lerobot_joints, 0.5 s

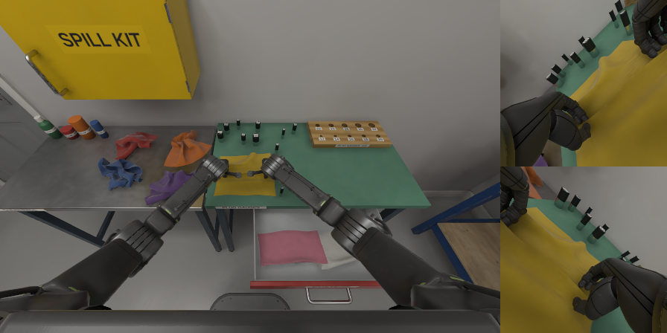R joints 38 11 -53 66 9 -57 49, 602 -65 832, 0 0 -100, 100 0 0, 20, tips 13 28 103, 18 58 105, 3 63 105, -11 62 103, -23 64 92. L joints 31 13 -42 70 6 -57 40, 599 105 831, 1 1 -100, -100 0 -1, 5, tips 15 -39 98, 18 -51 103, 4 -62 104, -11 -59 102, -23 -61 92. Torso joints 833. Base. Head 0 52. Camera 130 0 1496, 61 0 -79, 0 -100 0
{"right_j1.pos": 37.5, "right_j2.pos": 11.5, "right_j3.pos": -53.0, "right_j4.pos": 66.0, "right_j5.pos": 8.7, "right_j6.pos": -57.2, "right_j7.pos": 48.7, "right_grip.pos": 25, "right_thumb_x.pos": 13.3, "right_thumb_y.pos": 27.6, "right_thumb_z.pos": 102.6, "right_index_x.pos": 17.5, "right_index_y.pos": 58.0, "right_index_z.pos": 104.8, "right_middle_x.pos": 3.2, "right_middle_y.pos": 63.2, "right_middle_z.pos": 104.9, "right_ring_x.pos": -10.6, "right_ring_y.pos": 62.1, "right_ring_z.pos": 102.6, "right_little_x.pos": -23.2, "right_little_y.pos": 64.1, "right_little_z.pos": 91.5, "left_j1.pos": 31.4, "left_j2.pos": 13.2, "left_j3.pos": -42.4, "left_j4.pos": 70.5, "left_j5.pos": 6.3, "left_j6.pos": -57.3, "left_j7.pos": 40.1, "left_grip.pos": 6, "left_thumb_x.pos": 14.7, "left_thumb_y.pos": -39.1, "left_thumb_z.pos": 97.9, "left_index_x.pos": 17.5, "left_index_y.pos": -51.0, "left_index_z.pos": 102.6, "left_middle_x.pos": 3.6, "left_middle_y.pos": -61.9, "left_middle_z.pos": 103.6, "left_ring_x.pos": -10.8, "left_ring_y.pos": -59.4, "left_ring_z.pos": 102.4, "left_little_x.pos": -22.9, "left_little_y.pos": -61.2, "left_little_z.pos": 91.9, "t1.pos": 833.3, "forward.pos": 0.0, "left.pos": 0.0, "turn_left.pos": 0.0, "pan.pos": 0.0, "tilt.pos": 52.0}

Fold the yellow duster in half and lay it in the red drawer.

{"right_j1.pos": 37.5, "right_j2.pos": 11.4, "right_j3.pos": -53.0, "right_j4.pos": 65.9, "right_j5.pos": 8.7, "right_j6.pos": -57.2, "right_j7.pos": 48.7, "right_grip.pos": 46, "right_thumb_x.pos": 12.4, "right_thumb_y.pos": 14.1, "right_thumb_z.pos": 104.5, "right_index_x.pos": 17.6, "right_index_y.pos": 63.6, "right_index_z.pos": 105.6, "right_middle_x.pos": 3.3, "right_middle_y.pos": 63.5, "right_middle_z.pos": 105.9, "right_ring_x.pos": -10.6, "right_ring_y.pos": 64.0, "right_ring_z.pos": 102.6, "right_little_x.pos": -23.1, "right_little_y.pos": 66.1, "right_little_z.pos": 91.4, "left_j1.pos": 31.4, "left_j2.pos": 13.2, "left_j3.pos": -42.5, "left_j4.pos": 70.3, "left_j5.pos": 6.4, "left_j6.pos": -57.2, "left_j7.pos": 40.0, "left_grip.pos": 46, "left_thumb_x.pos": 12.8, "left_thumb_y.pos": -14.5, "left_thumb_z.pos": 104.5, "left_index_x.pos": 17.5, "left_index_y.pos": -66.2, "left_index_z.pos": 105.4, "left_middle_x.pos": 3.3, "left_middle_y.pos": -64.5, "left_middle_z.pos": 106.0, "left_ring_x.pos": -10.7, "left_ring_y.pos": -62.7, "left_ring_z.pos": 102.4, "left_little_x.pos": -22.9, "left_little_y.pos": -65.3, "left_little_z.pos": 91.9, "t1.pos": 833.0, "forward.pos": -0.1, "left.pos": -0.1, "turn_left.pos": 0.0, "pan.pos": -0.1, "tilt.pos": 52.0}
